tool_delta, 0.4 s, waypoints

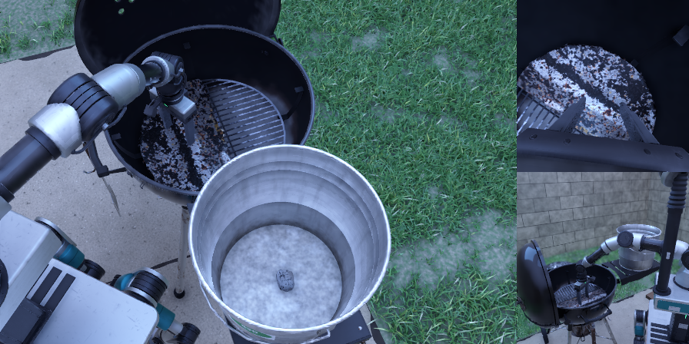R -219 1221 838, 0 100 0, -78 0 63, 80. Camera 1858, 1 87 50, 100 -1 0

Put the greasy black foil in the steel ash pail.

R499499550500500500500
